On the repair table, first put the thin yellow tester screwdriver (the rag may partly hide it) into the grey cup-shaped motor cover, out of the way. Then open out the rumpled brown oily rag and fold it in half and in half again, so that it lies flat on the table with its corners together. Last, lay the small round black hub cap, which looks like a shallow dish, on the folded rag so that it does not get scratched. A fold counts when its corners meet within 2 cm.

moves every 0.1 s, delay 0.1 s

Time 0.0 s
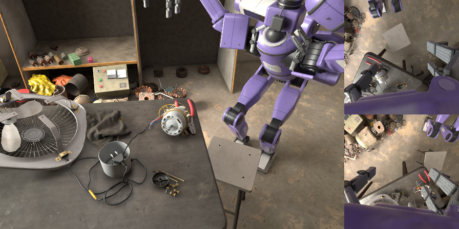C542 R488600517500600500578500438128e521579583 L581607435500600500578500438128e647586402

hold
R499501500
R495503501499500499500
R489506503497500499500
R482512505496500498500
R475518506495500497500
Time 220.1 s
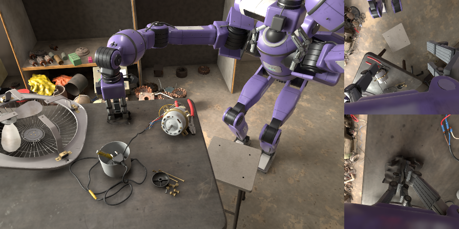C542 R447674444500600499521499402004e484627518 L581607435500600500578500438128e646586402

R499504503
R499504503
hold
hold
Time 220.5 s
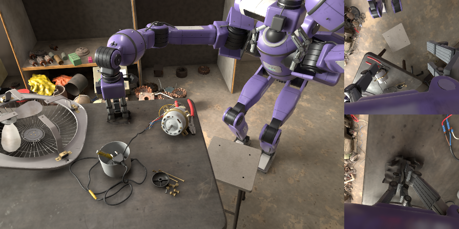C542 R447674444500600499520499402004e484627519 L581607435500600500578500438128e646587402

hold
R499500502499500499500
R500496501497500499500
R501489499493501499500
R501483496489501499500
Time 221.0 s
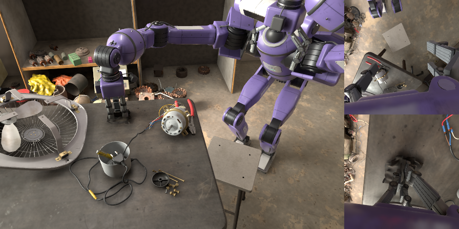C542 R447673445501600497520497402004e483627520 L581607435500600500578500438128e646587402

R501482495484502498500
R502484493480502497500
R502486492475502496500
R503489492472502495500e499503547
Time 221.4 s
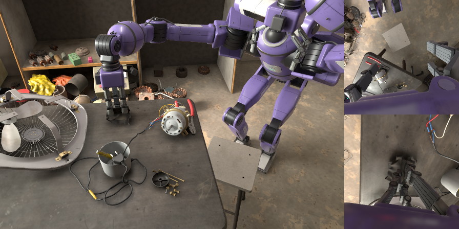C542 R447666442503597475517475405004e482627531 L581607435500600500578500438128e646587402

R503491492471502495500
R503493491471502495500
R503497490471501495500
R502500491471501495500
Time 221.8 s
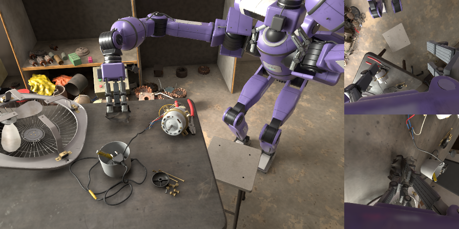C542 R449662438507578438512437423004e482629550 L581607435500600500578500438128e647586402

R502502492472501495500
R502503493476501496500
R500504495482501498500
R499503497489500499500
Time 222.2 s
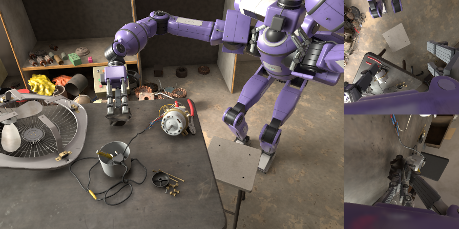C542 R450662435510547412506412453004e485632562 L581607435500600500578500438128e647586402

R500501499495500499500
R500500499498500499500
R500501500
hold
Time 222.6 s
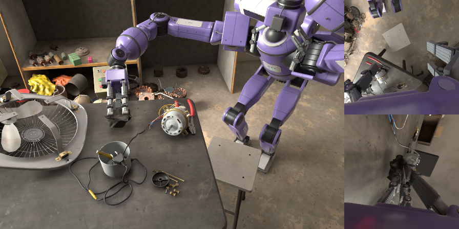C542 R450662434511537408505407463004e485635564 L581607435500600500578500438128e646586402

hold
hold
R500502502
R500504505
R499507510501500500500e502502507
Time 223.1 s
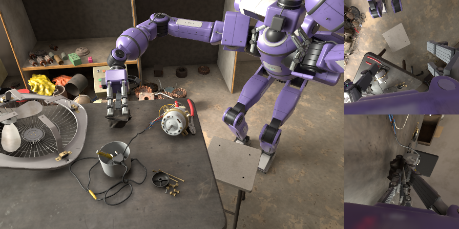C542 R450663434511537408504407463004e485635564 L581607435500600500578500438128e646586402

R499511513503500501500e502504508
R499514515507500501500e502500507
R499513515511500501500e501491503 Le502497501
R499510512517499502500
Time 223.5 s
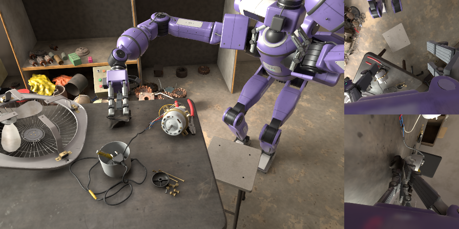C542 R449668440510542410505409458004e486635567 L581607435500600500578500438128e646587402

R499508508523499503500
R499507504528500503500
R499504502530501503500
R499500501527501504500
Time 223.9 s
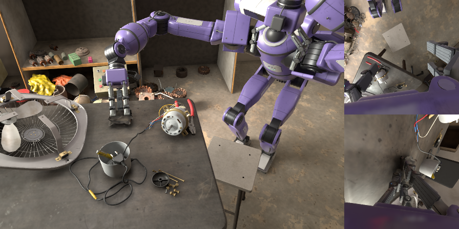C542 R449671443509569428509427432004e484633561 L581607435500600500578500438128e647586402

R499499500523500503500
R500500499517500502500
R501500499511500502500
R501496499502500500500
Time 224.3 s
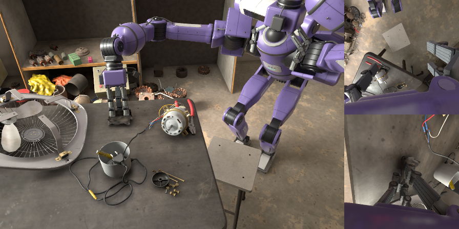C542 R448671444505589455511455412004e482633546 L581607435500600500578500438128e647586402

R501492497494500499500
R501487496486498500500
R501482494481495502500
R501479493480488508500
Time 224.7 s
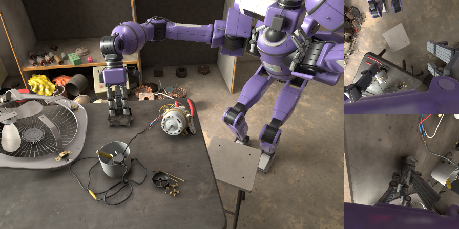C542 R449668443506586449511449415004e482633548 L581607435500600500578500438128e647586402

R501480492481481515500
R501484491484475523500
R501487490487471529500e501501506
R501489490489468532500e501502503
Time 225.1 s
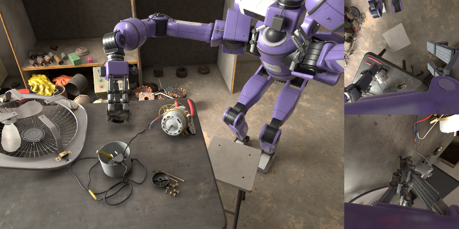C542 R449660439506570429544435439004e483633557 L581607435500600500578500438128e647586402

R501491492489468534500
R501493493489470535500
R501496495490471537500
R501499496490472538500
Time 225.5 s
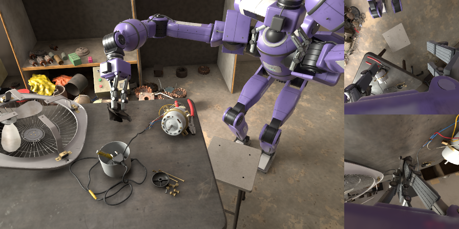C542 R450656436508561421591463480004e483635557 L581607435500600500578500438128e647586402

R501501497490473538500
R501503498490474539500
R501503498490474539500
R501505499490475540500e501513504
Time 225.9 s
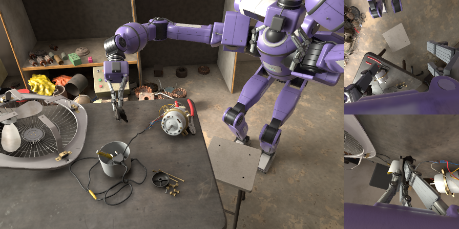C542 R450656434508553416596520522004e484639559 L581607435500600500578500438128e647586402

R501507499490477540500e502514506
R502508499490478541500e502517505
R501509499489479541500
R500509499490481538500
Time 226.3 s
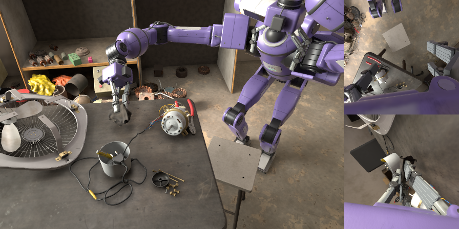C542 R451659434509546411554572543004e484646561 L581607435500600500578500438128e647586402

R501508500491484533500
R501505500494488524500
R501504500496492516500
hold
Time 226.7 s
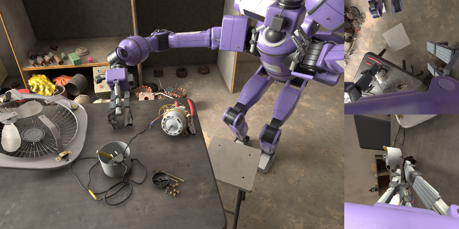C542 R451662434511539408503592539004e486656562 L581607435500600500578500438128e647586402

R500501500500499502500
hold
R500500500500500500500
hold
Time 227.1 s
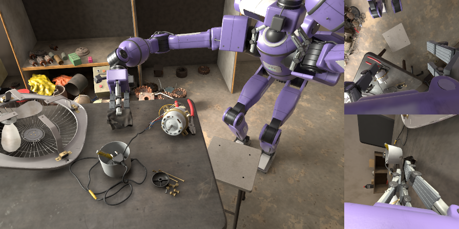C542 R451662434511538408495593538004e486658561 L581607435500600500578500438128e647586402

hold
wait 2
R500502502
R500504504
R499506508
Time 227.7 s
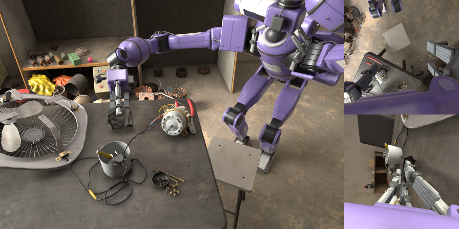C542 R451663434511538408495593537004e486658562 L581607435500600500578500438128e647586402

R498509511501500500500e502497510
R498511514502500500500
R499513515504500501500
R499513514507500501500
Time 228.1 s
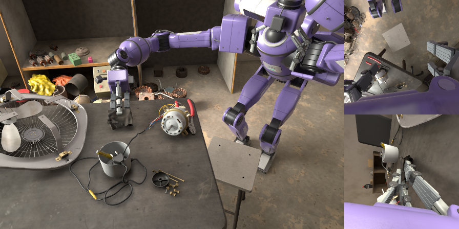C542 R450666438511539409495592539004e487657566 L581607435500600500578500438128e647586402

R498511512510500501500
R499508509512500501500
R499505506511500501500
R500503504509500501500
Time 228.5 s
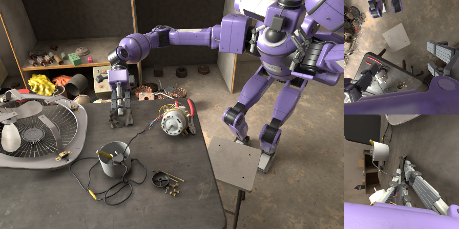C542 R450671444510551415494586551004e487652568 L581607435500600500578500438128e647586402

R499502502506500501538
hold
R500499500501500500500
R501497498501500500500
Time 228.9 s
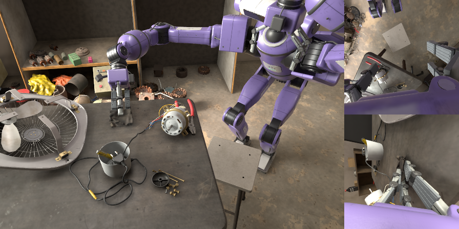C542 R450672445509559420493581558004e486648566 L581607435500600500578500438128e647586402

R501495497
R500495497501500500500
R500495497502500500500
R501495496
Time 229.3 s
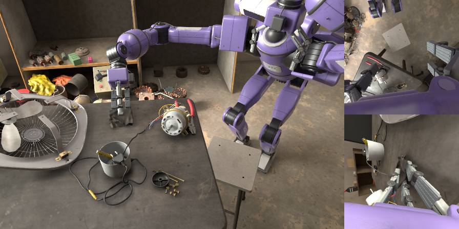C542 R450670444509560420493580559019e485647565 L581607435500600500578500438128e647586402

R501495496501500501500
R500497498
hold
R500499502501500500500
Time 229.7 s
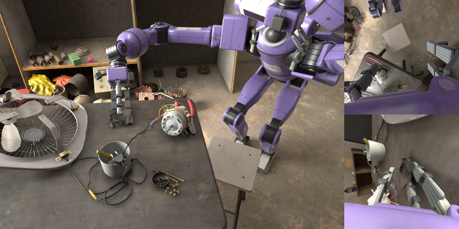C542 R450668442509561422492579561042e485647563 L581607435500600500578500438128e647586402

R499500505
R499499510502500500500
R498500514503500500500
R498499517504500500500
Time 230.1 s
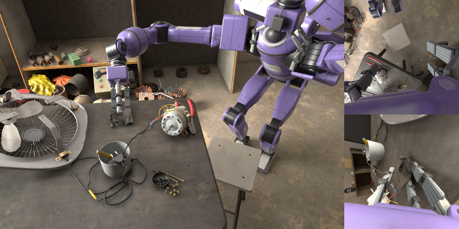C542 R450668445509563423492578563042e485645564 L581607435500600500578500438128e647586402

R498500519505500500500e503484511
R498500518504499501500
R499500516503499501500
R499500512503500500500
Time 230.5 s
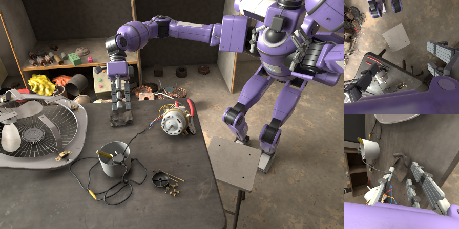C542 R449668452509568427492574567042e486639569 L581607435500600500578500438128e647586402

R499500507
R499500503
hold
hold
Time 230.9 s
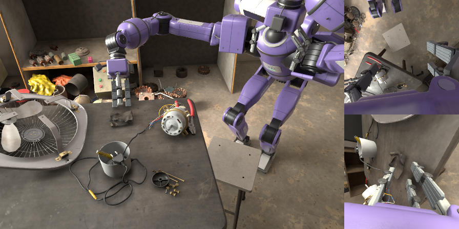C542 R448668456509569429492572569042e487637571 L581607435500600500578500438128e647586402

hold
R500497499504500500538
R500494499508500501500
R500488498513500502500
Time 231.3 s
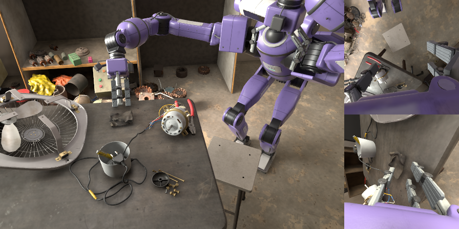C542 R448667456508572431492569572042e487637570 L581607435500600500578500438128e647586402

R499485498518500502540e489510461
R499484495521500503540e487514444
R499487491523500503523e490508435
R500491484524500503500e494494430
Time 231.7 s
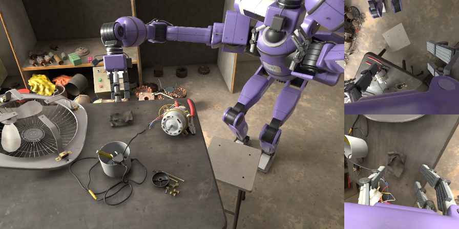C542 R448661454506588453489547587095e483640554 L581607436500600500578500438128e647586402

R500497477525500503500e500485426
R500504472523500503500e506483430
R501508470520500503500e511479438
R501509475516500503500e512481448
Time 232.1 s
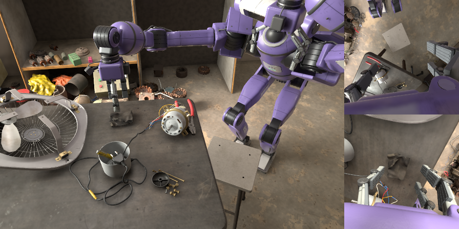C542 R448661444503599486488514598095e482635524 L581607435500600500578500438128e647586402

R500506483511500503500
R500504490506500502500
hold
hold
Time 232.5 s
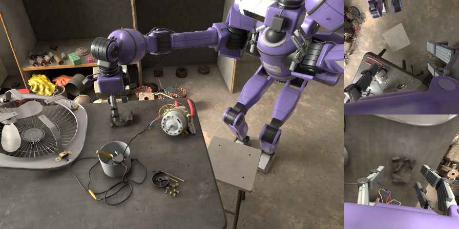C542 R448663438500600501488499599095e487630507 L581607435500600500578500438128e647586402

R499501500
hold
R500501500
R500502500500500500488
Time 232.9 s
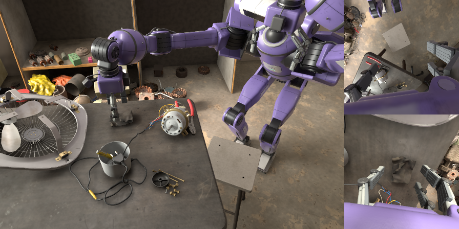C542 R448663438500600500488500599095e487630506 L581607435500600500578500438128e647586402

R499506500
R499513500
R499519501
R498520501
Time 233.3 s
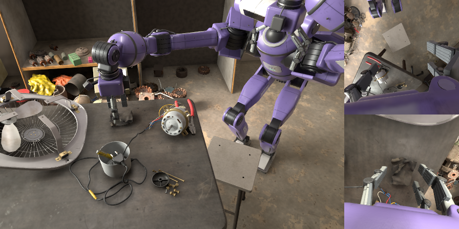C542 R448667438500600501488499599083e487631507 L581607435500600500578500438128e647586402

R499519500
R500515500
R500510500
R499505501500500500494
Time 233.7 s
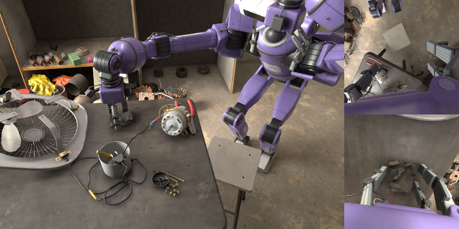C542 R447674438500600501488499599083e486636509 L581607435500600500578500438128e647586402

hold
R500501502
R500501503
hold
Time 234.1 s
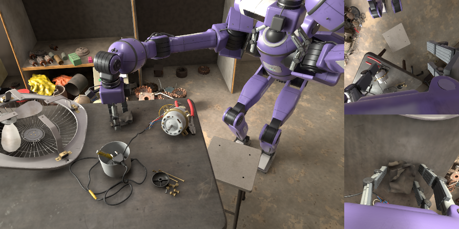C542 R447675438500600500488500599082e486636509 L581607435500600500578500438128e647586402

R499501502500501500490
R499501502
hold
R500502502500500500496
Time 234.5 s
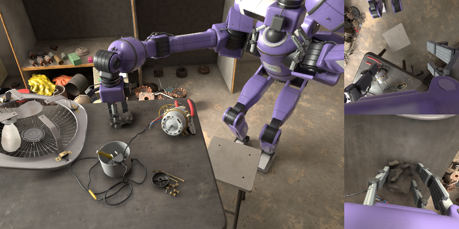C542 R447674439500600500488500599069e485636510 L581607435500600500578500438128e647586402

hold
R500502502
R500502502
R500502502500500500494
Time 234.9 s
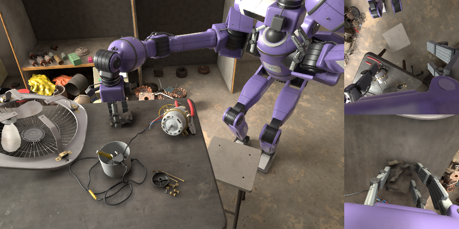C542 R447674440500600500488500599065e485636511 L581607435500600500578500438128e647586402

R499502502
R500502501
R500502502
hold
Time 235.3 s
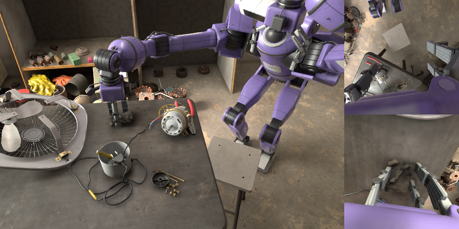C542 R447674440500600500488500599059e485636512 L581607435500600500578500438128e647586402

hold
hold
hold
R500502500501500500508
R500501499
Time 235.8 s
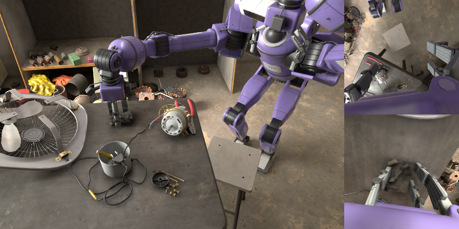C542 R447674441500600500488500599059e485636512 L581607435500600500578500438128e647586402

hold
R500501498500500500518
R500501498
R500500497
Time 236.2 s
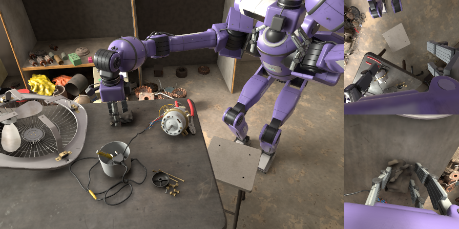C542 R447674440500600500488500599059e485636511 L581607435500600500578500438128e647586402

R500500497
R500499497500500500511
R500498498
R500498498
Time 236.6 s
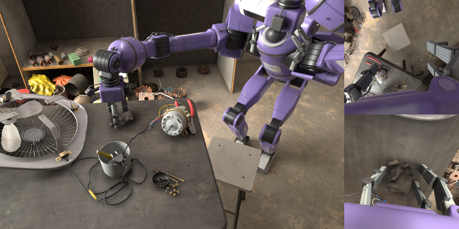C542 R447674439500600500488500599086e486636510 L581607435500600500578500438128e647586402

R500498499
R500497499
R500493499
R499488498
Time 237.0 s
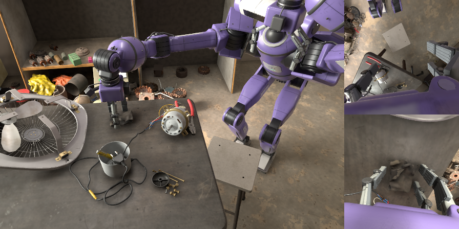C542 R447672439500600500488500599086e486635509 L581607435500600500578500438128e647586402

R497481498
R497476497
R498478497
R498485499
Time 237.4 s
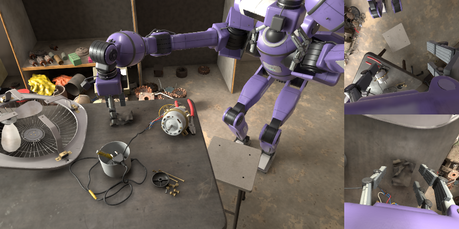C542 R446664437500600500488500599086e487631506 L581607435500600500578500438128e647586402

R498493500
hold
hold
hold
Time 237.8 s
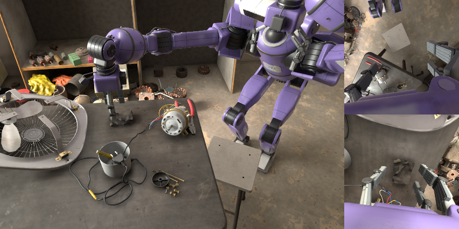C542 R446661437500600500488500599086e488628504 L581607435500600500578500438128e647586402

R501500500500505500480
R501500501500511500500
R502500502500520500500e498498504
R504500503500529500500e497495509
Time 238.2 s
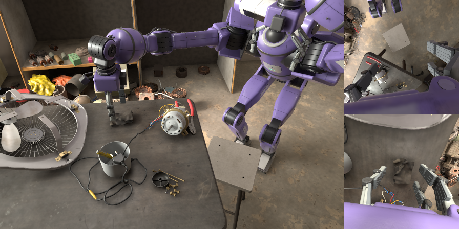C542 R446661438500600500500500600086e488628504 L581607435500600500578500438128e647586402

R505500503500535500500e497496509
R505500503500539500465e498499510
R506501502500542500500e498501508
R506502502499542500500e496499507
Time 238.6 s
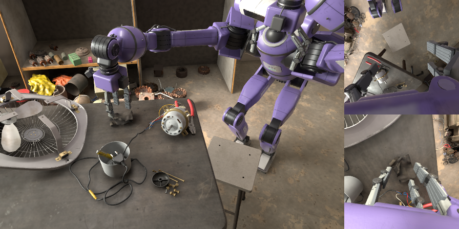C542 R448661439500600500552500585050e487627508 L581607435500600500578500438128e647586402

R507503500499541499500e498498509
R507504500500540499500e499500506
R507506500500535500500e498503505
R506510500500528500500
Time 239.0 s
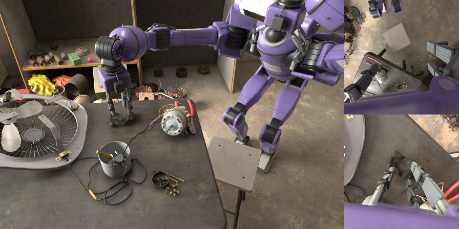C542 R451662439500600500592500540042e486627511 L581607435500600500578500438128e647586402

R503513501500518499500
R501514502500509499500
R500514503
R500513504500501500500
